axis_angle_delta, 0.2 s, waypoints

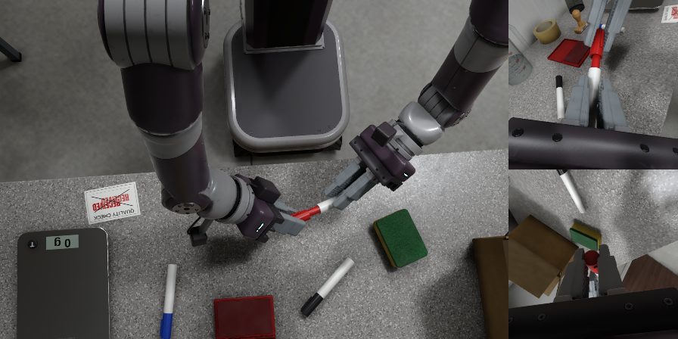R 507 -81 143, 23 67 -71, -72 -38 -58, 17. L 471 0 136, 56 -72 -41, -82 -39 -43, 15. Camera 547 -145 968, -15 1 -99, 7 100 0

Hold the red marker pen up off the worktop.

right position: -0.6 1.5 -0.4; rotation: 0.60 -0.70 0.39 0.2; gripper: 0.0
left position: 0.0 0.0 0.0; gripper: 0.0
